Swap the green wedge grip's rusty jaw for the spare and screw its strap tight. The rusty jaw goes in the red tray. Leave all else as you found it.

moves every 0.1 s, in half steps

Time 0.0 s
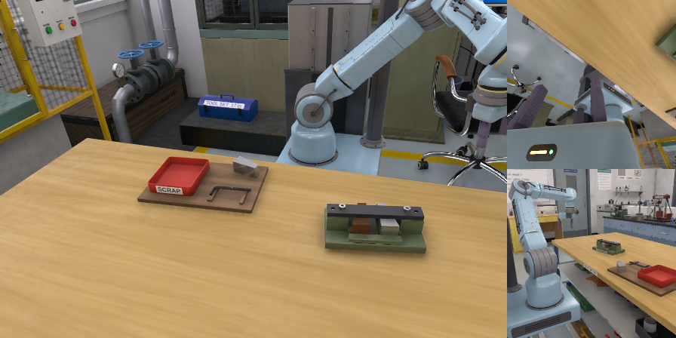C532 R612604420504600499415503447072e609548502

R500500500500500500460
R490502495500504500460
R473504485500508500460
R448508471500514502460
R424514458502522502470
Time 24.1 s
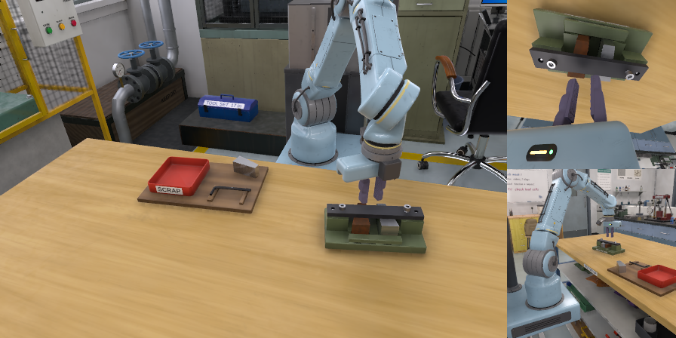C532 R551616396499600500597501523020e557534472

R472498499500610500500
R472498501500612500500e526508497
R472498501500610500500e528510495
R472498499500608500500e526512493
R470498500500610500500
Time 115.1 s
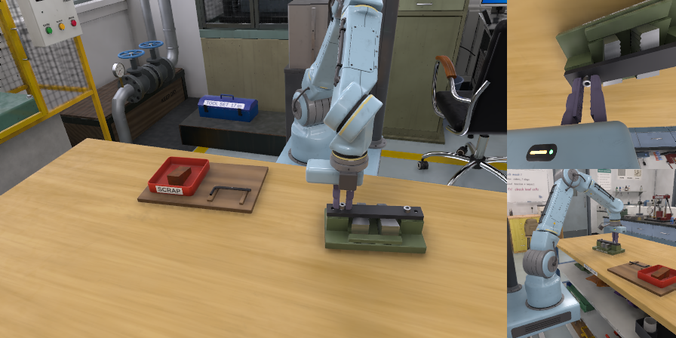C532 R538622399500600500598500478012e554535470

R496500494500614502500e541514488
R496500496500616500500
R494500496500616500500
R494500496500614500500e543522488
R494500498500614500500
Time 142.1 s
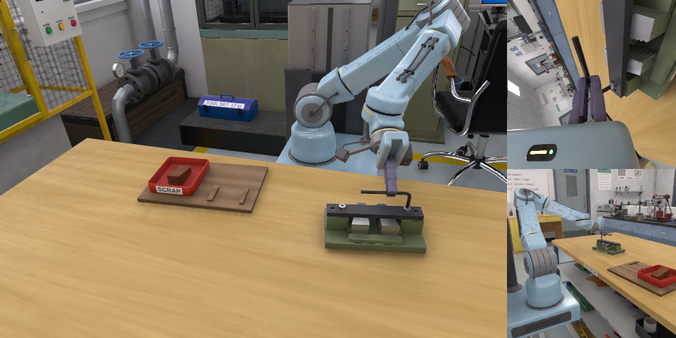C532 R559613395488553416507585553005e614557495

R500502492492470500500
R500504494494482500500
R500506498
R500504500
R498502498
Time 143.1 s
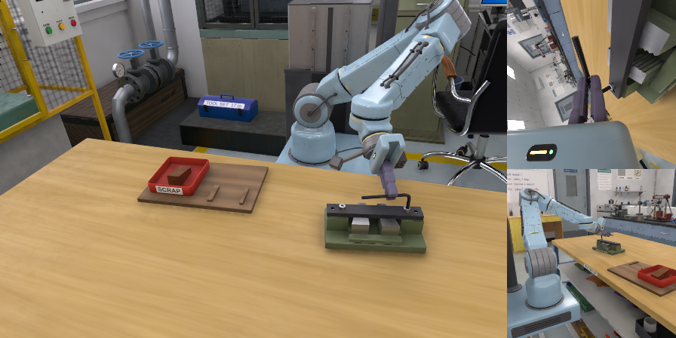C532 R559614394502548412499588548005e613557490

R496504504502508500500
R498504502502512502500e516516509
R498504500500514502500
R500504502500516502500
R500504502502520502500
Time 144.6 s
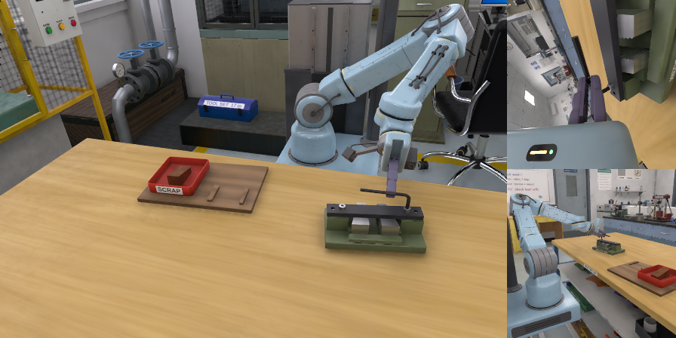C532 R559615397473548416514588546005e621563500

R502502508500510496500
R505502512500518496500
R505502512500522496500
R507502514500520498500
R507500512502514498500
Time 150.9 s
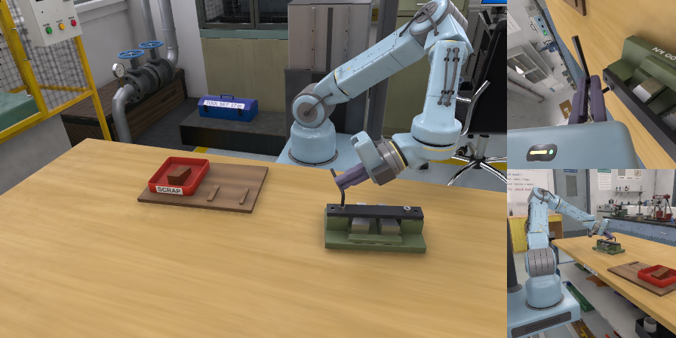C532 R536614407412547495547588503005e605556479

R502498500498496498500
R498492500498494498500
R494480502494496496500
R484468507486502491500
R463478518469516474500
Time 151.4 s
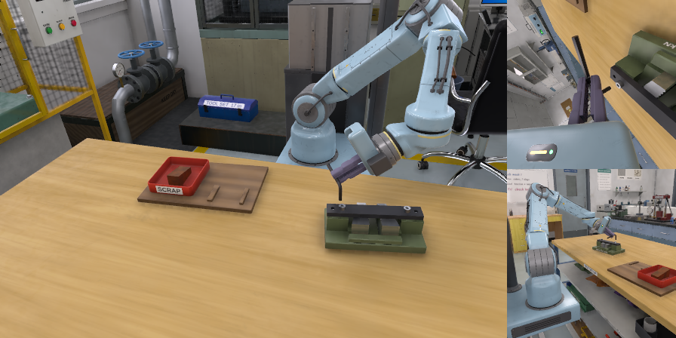C532 R534611408414550491550586499005e603551483

R439490531452526456500
R428492538443534449500
R428494538445540447500
R426498536449544446500
R424502538449548446500
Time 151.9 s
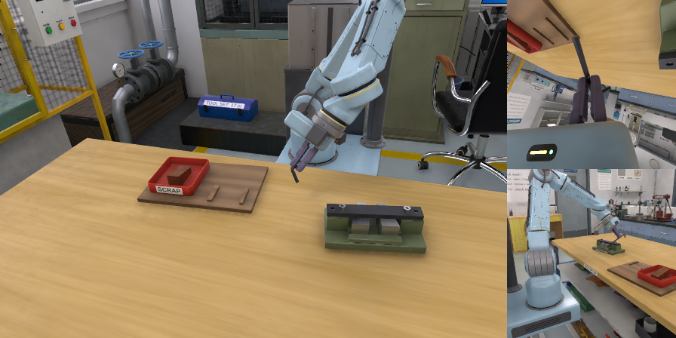C532 R515609417440579484571543445005e578532491

R424508540451552446500
R422514540453554448500
R428516536460552454500
R439518529466546462500e431486514
R443520527470542465500e448492505
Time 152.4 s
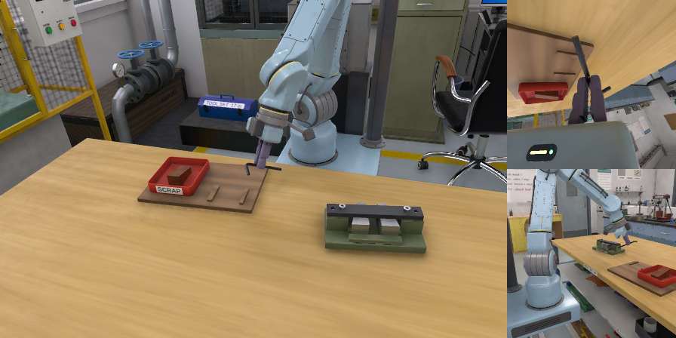C532 R494614428470590469536481409005e552522498

R445520527472540467500e454496496
R445522527476538467500e457500490
R447522523476538467500e459504482
R451526520476536467500e465510472
R453538520478534469500e468516452
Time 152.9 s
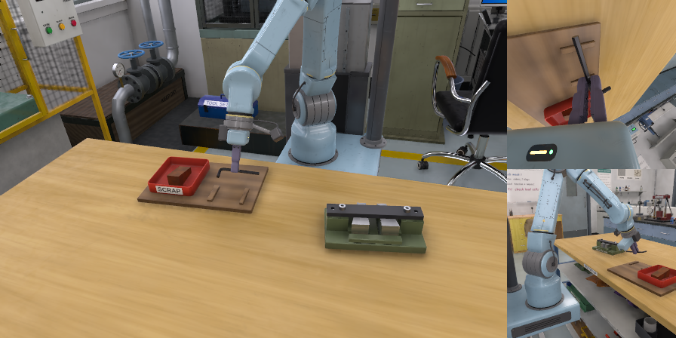C532 R480621435485589456493455411005e540523494

R457548518483530473500e465522444
R476542509491516486500e472518457
R494526502498504496500e487510475
R502512500
hold
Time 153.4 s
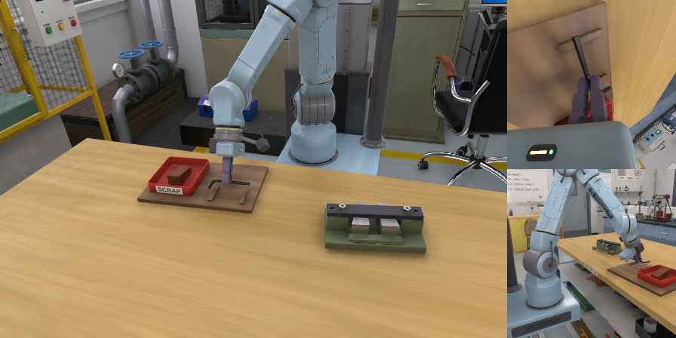C532 R476629437489587453479452415005e535527484

hold
R500500500
R500502500
R498510498500498500500
R498518498
R498520500
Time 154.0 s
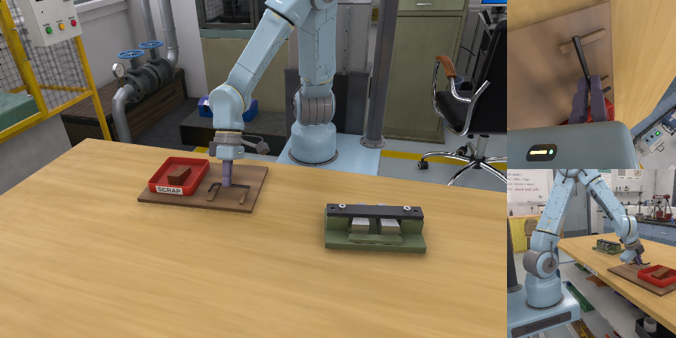C532 R475631436489588453480452415005e534528482

R500518500502498498500
R500514500
R500508498500500500510
R500500500498500500505
R500498498500500500500
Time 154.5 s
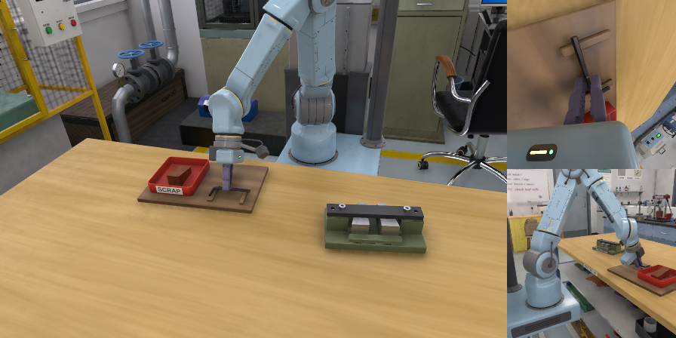C532 R475633436490588453480452415010e532529479

hold
hold
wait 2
R500496504
R502488506
R502472506
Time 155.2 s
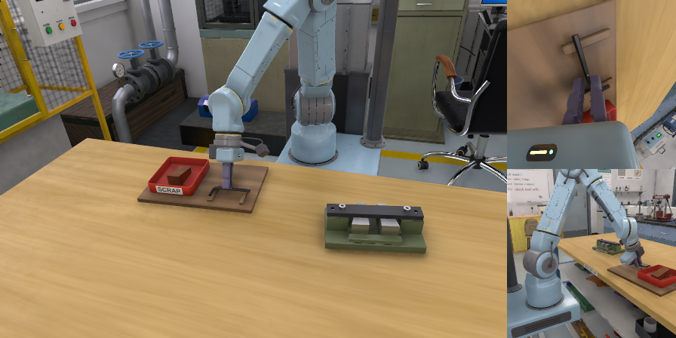C532 R475632437490588453480452414011e533528481

R502456508500500502539
R504438510502502504500
R507428512504502506500
R509430512504502508500
R509440514504502508500e506478584
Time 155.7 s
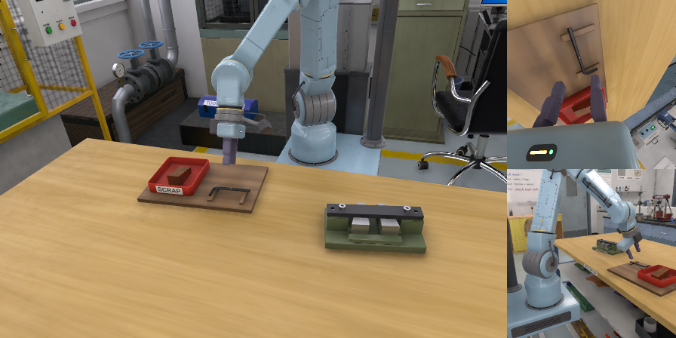C532 R477616440486588455481453414048e539521498

R509446512504502508500e492482586
R505456512504502506500e486488575
R504470506502502504500
R500486504
hold
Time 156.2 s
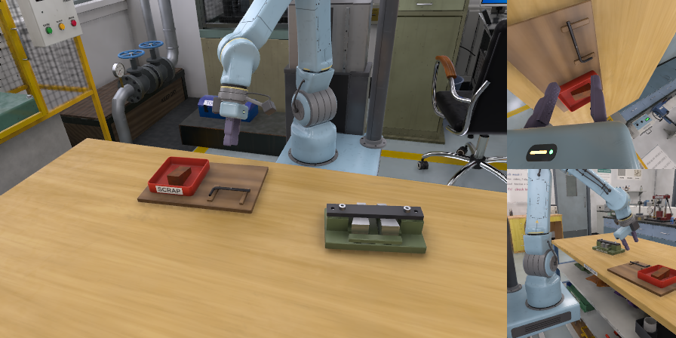C532 R478606442481588457482454413050e535519515

hold
R500500500
hold
hold
hold
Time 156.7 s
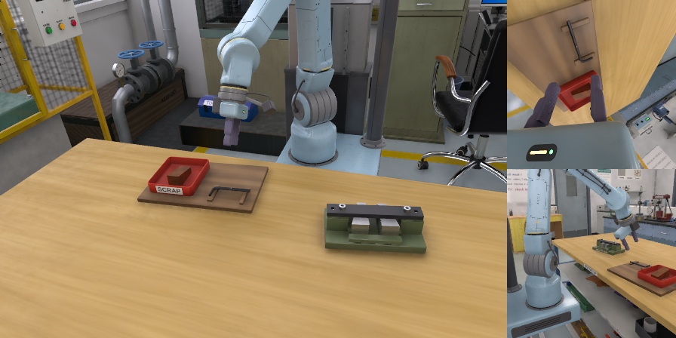C532 R478606442481589458482454413050e535519515

hold
hold
hold
hold
hold
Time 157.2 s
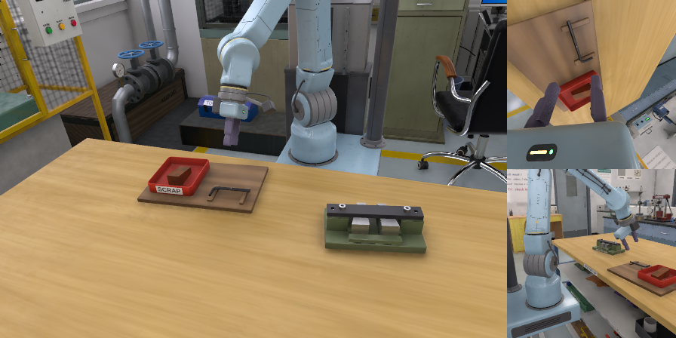C532 R478606442481589458482454413050e535519515

done
